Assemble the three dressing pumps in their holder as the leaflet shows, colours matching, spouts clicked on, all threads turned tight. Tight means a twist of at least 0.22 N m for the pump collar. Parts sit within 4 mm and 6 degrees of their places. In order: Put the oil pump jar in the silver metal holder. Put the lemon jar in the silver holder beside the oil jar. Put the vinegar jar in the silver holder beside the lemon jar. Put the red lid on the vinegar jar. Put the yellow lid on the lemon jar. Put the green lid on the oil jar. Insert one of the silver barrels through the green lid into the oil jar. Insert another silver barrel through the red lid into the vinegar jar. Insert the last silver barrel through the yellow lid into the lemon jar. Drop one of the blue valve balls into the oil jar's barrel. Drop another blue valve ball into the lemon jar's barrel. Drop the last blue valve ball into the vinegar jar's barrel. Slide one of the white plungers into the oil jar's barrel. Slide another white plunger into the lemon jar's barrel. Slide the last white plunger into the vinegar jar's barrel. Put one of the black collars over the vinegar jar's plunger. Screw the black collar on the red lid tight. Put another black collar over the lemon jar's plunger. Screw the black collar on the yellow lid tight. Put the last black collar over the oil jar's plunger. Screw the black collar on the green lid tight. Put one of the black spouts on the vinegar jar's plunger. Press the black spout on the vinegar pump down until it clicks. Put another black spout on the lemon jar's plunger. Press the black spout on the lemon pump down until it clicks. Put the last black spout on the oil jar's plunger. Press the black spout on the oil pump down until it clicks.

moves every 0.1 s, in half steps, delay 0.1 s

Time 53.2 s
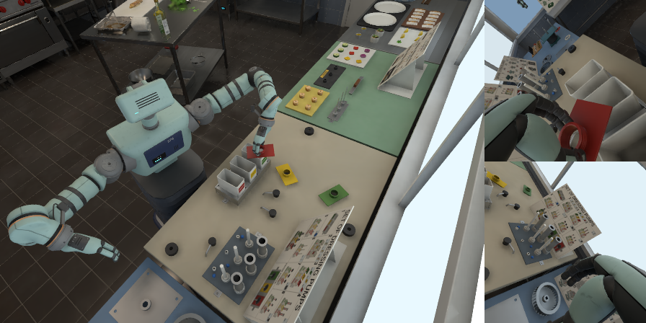C551 R390679318500600500598500478064t513501605i520577605m505577605e322687344 L500708434506599509556489582032t512483604i520439605m506438605e509679516

L405500437503566500500
L411504442501558498500
L423510449498542499500
L439520461498518499500
L460528476
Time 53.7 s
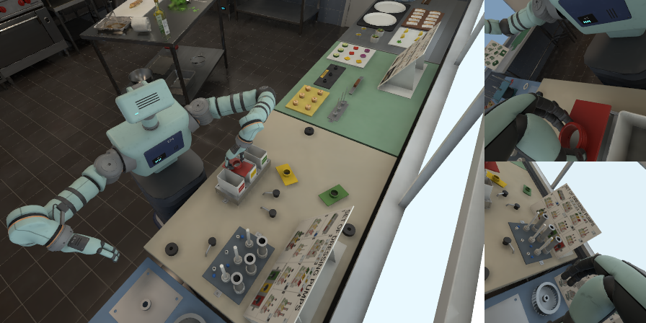C551 R390679318500600500598500478064t513501605i520577605m505577605e322687344 L479709418513599506589486544032t513483604i520439605m505439605e514683491

L480528489
L493520499499500502500
Lt501486497i499506499m500506498
hold
L499498502
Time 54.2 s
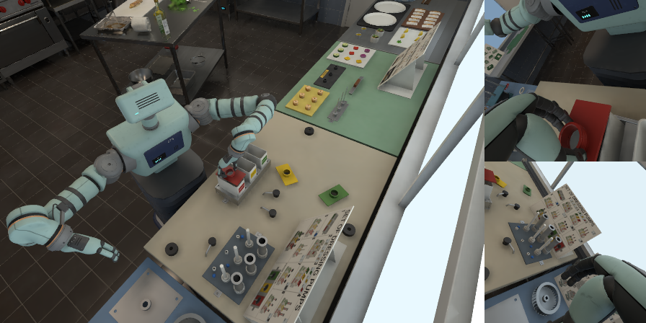C551 R390679318500600500598500478064t513501605i520577605m505577605e322687344 L473716415513599506590486542032t513483604i520439605m505439605e514687486

hold
L499500502
L500506500503498502500
L502510501504498501500
L500508503
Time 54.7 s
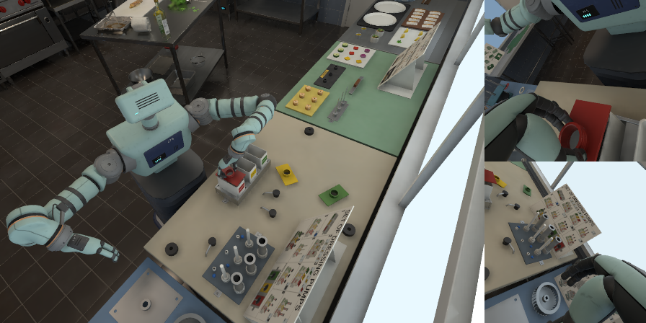C551 R390679318500600500598500478064t513501605i520577605m505577605e322687344 L473717414512599507589486543032t513483604i520439605m505438605e514687485

L496504502
L493502502
L493500502
L494498501
L496500502498500503500
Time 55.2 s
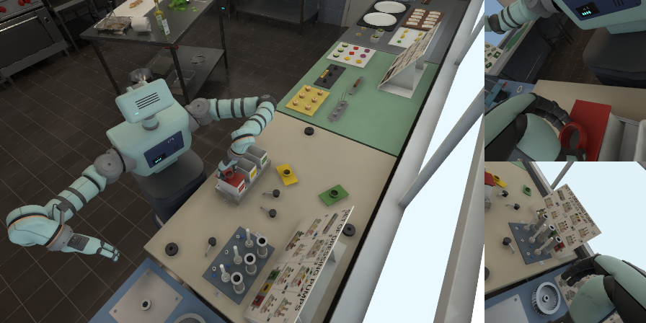C551 R390679318500600500598500478064t513501605i520577605m505577605e322687344 L472719414512599508589486543032t513483604i520439605m505438605e514688484

L500502503497500508500
L505504504495500509500
L506504505493500512500
L505504507493500512500
L505504507494500511500
